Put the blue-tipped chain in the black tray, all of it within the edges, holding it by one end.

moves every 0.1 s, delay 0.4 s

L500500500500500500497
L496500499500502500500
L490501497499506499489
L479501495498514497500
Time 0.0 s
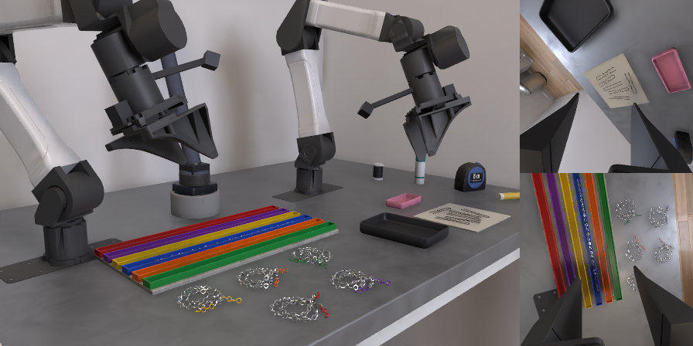C511 R477530428538592506567477429075 L581540487528591470510528596075

L466501492498523495489
L454502488497532493500
L445504486495539492488
L443507486495543492500
L445510487495544491489
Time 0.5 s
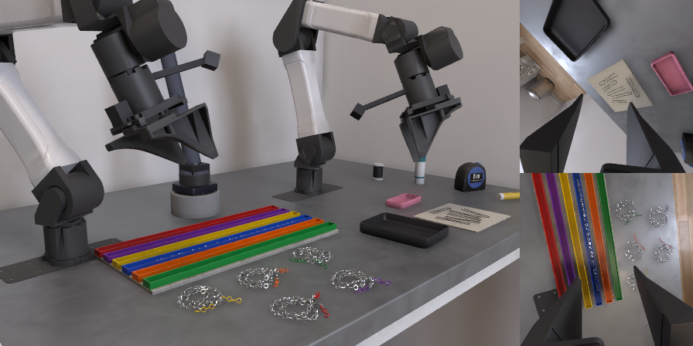C511 R477530428538592506567476429075 L576540486526590466522529593054

L447511488495545491500
L451511489495545491488
L456511490495545490500
L459513492495544490497
L463514494495544491500
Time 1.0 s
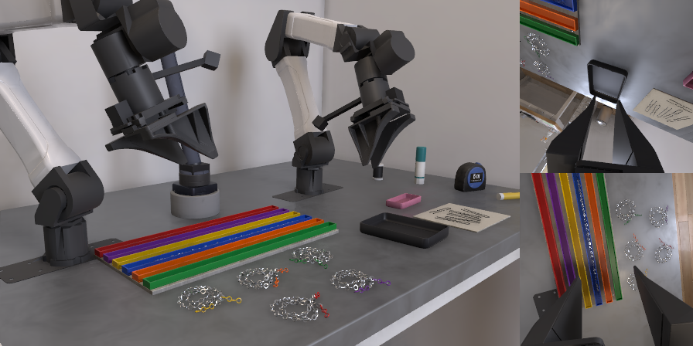C511 R477530428538592506567476429075 L549543479507584447579528554030

L468514495496544491500
L474513496496541492500
L479512498496538493500
L485511499496532494500
L489510500497526495500
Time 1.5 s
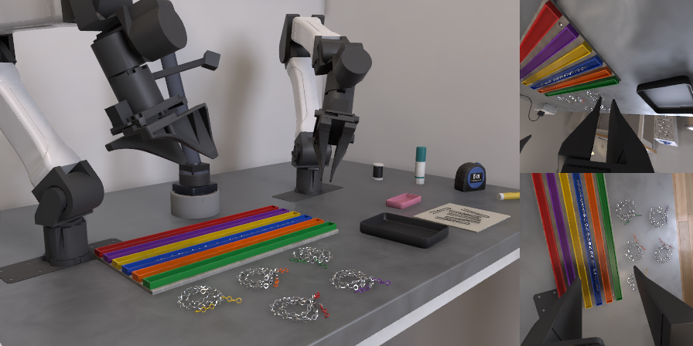C511 R477530428538592506567476429075 L530548476480581445598516488015

L492508501499519497500
L495506501500513498500
L497503500500507499500
hold
hold
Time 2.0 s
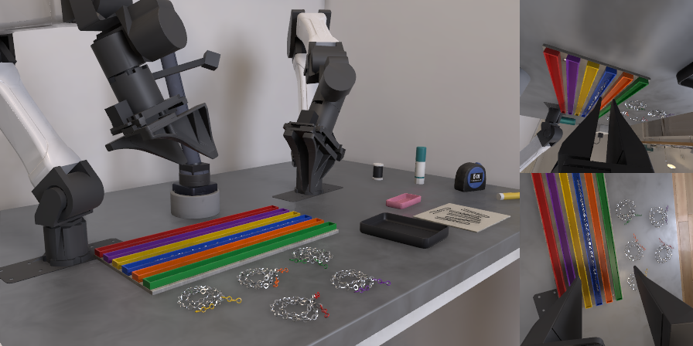C511 R477530428538592506567476429075 L521554474460581458573501432015

L498500499
L496505495500502500500
L494510490500503501500
L493514487501503501500
L493515487
L494512489500502500500
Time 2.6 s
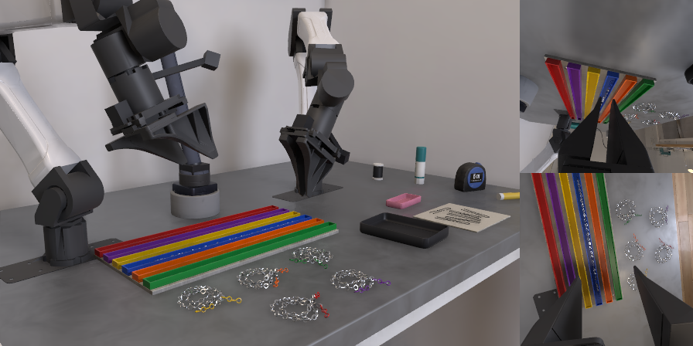C511 R477530428538592506567476429075 L520555475458582462567500426015

L496509492
L498506496500501500500
hold
hold
hold
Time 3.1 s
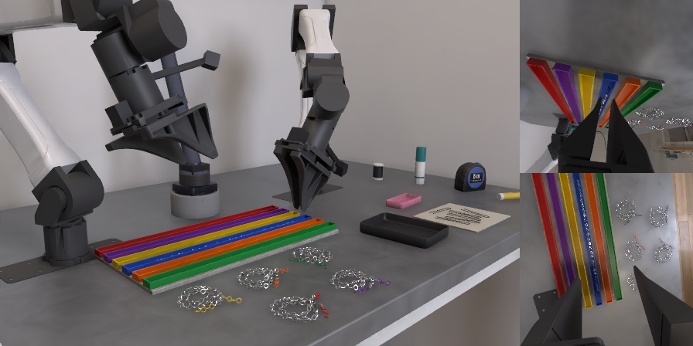C511 R477530428538592506567476429075 L517561470455582464564501423015

L500503500
L500506500
L499509500
L498511500
L499511499
L499509499
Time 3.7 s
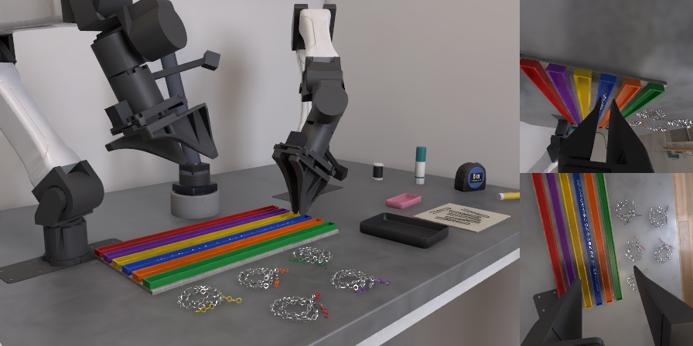C511 R477530428538592506567476430075 L517563469455582464564501423015

L499506499
L500505499500500500495
L501504498
L502504496
L502502495
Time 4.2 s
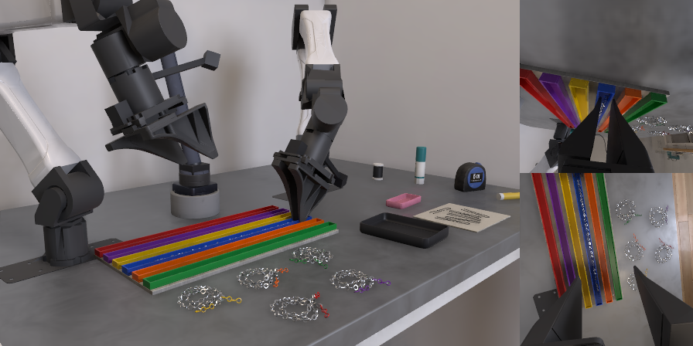C511 R477530428538592506567476429075 L516566468455582464564501423015

L502501495
L502497495
L502494495
L502492496
L502493496
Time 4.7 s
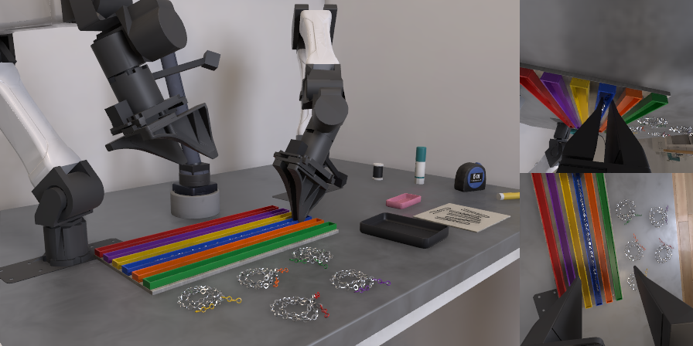C511 R477530428538592506567476430075 L517566468455582465564503423010

L502494496
hold
hold
hold
hold
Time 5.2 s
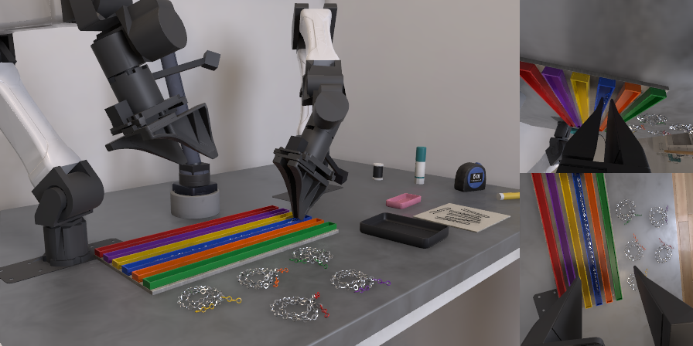C511 R477530428538592506567476429075 L517564468455582466564503423010

L502497497499500500490
hold
hold
L502498498499500499500
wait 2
L502492498
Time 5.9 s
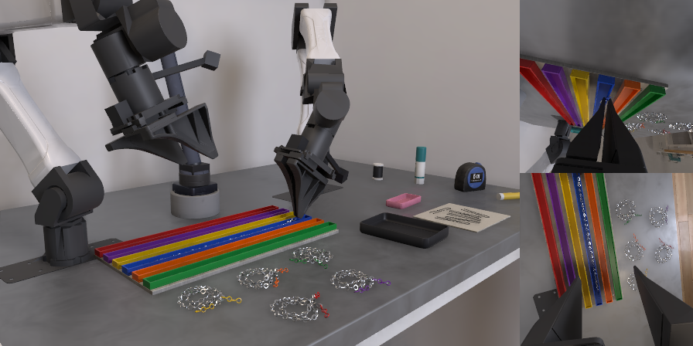C511 R477530428538592506567476429075 L517563467454582465564503423005

L502484498498499500500
L502472498497497501500
L502462498497495502500
L501451498496492503500
L501443499496488503500
L501438501496486503500
L503436502496485503500
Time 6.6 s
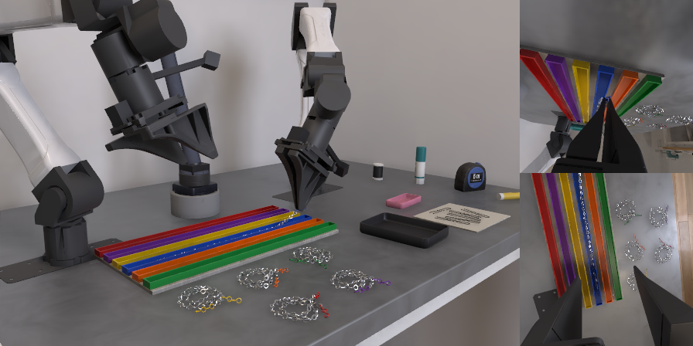C511 R477530428538592506567476429075 L517560467455581464564502423005

L502435503496484503500
L500436502496484503500
L499437502495484502500
L499439502495484502500
L499437503495484502500
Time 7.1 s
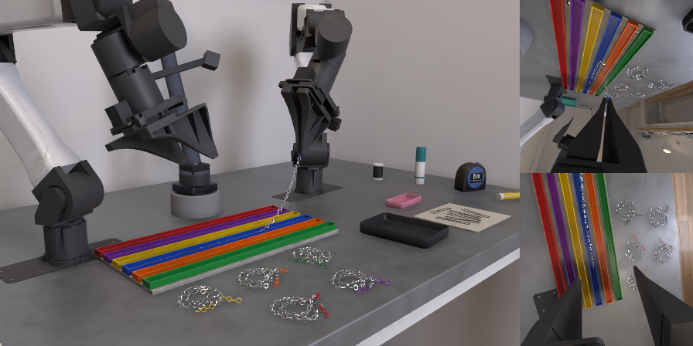C511 R477530428538592506567476430075 L518531466459576449578501438005

L500437502495484502500
L501443502496484501500
L502452501497483501500
L504464501498483500500
L507474500498484500500
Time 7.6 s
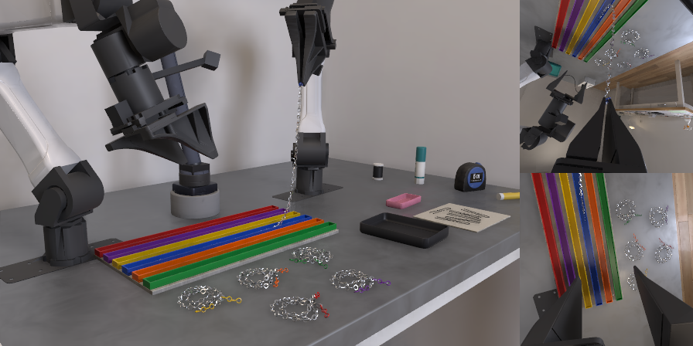C511 R477530428538592506567476429075 L518503467470570435591501459005

L514484499499484500500
L523491498500484500500
L532496495500484500500
L541499493500484500500
L545501492500484500500
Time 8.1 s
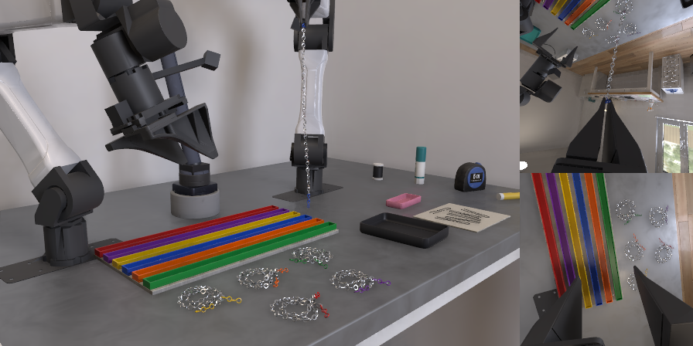C511 R477530428538592506567476429075 L519479467489565425599500485005

L546500491500484500500
L546500490500484500500
L546499489500485500500
L544499490499486500500
L541498491499488499500
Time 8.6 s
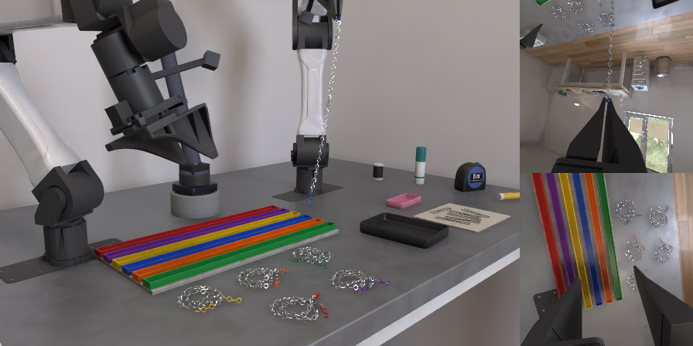C511 R477530428538592506567476429075 L536476464511565424599500515005

L533498493499491500500
L524498493499494500500
L514498496
L506499497500499500500
hold
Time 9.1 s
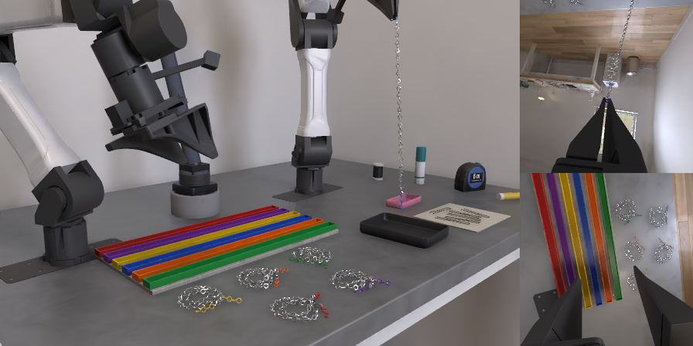C511 R477530428538592506567476429075 L558476459531565430592500540005

L501500499500500500500
hold
hold
hold
L501500500
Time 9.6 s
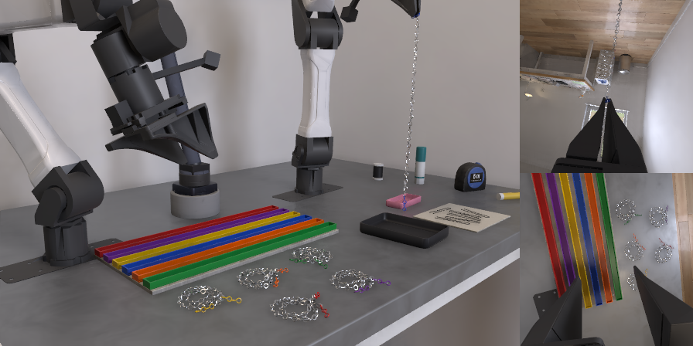C511 R477530428538592506567476429075 L564476457535564432589500546005

hold
hold
hold
hold
hold
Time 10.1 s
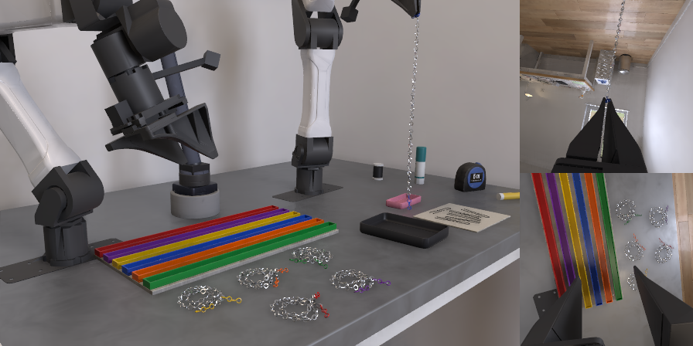C511 R477530428538592506567476429075 L564476457535564432589500546005

hold
hold
hold
hold
hold
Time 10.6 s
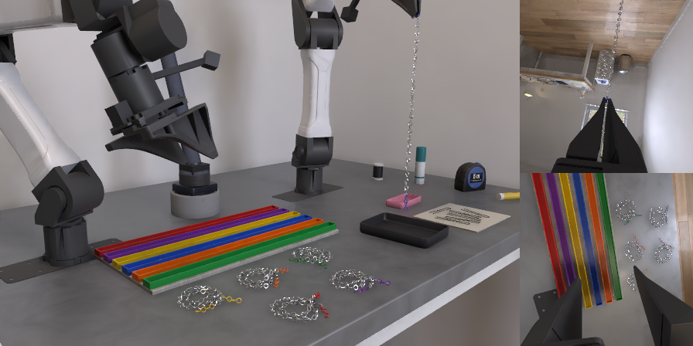C511 R477530428538592506567476429075 L564476457535564432589500546005

hold
hold
hold
hold
hold
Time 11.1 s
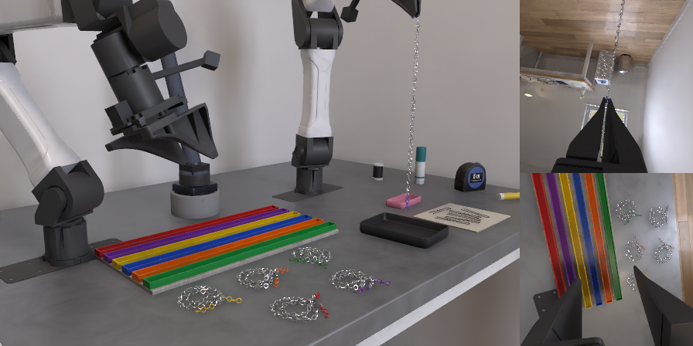C511 R477530428538592506567476429075 L564476457535564432589500546005

hold
hold
hold
L501503500
L501507500
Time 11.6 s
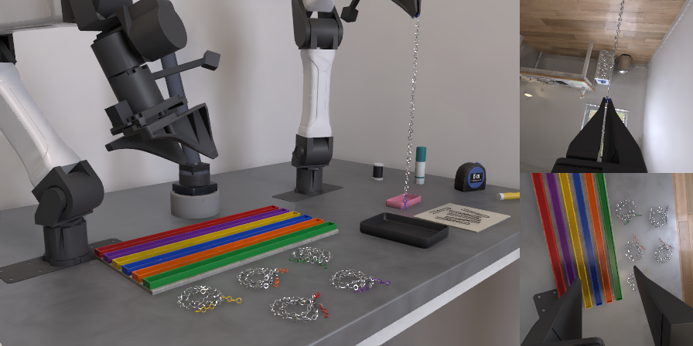C511 R477530428538592506567476429075 L564476457535564432589500546005

L501515500501500501500
L501520501502500501500
L500525501502500501500
L500528501502500501500
L500530501502500501500
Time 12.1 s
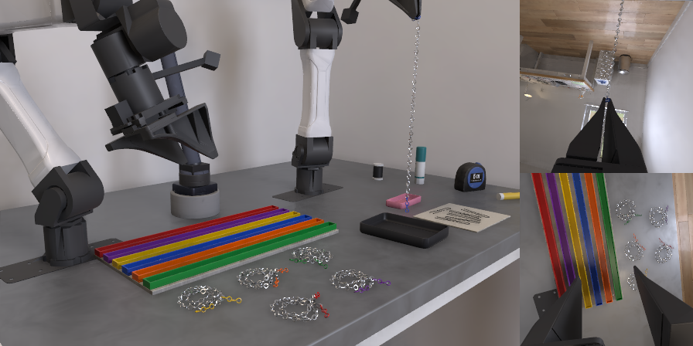C511 R477530428538592506567476429075 L564477457535565432589500546005

L499531500502501502500
L500532500502500502500
L500532500502500501500
L501531500502500501500
L502531501502500501500
